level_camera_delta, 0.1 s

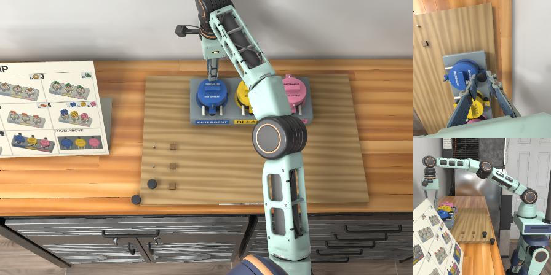R 25 1107 721, 1 100 -1, -15 1 99, 25. Base. Camera 1239, 1 91 42, 100 -1 0

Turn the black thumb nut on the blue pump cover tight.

R497500501501554501491
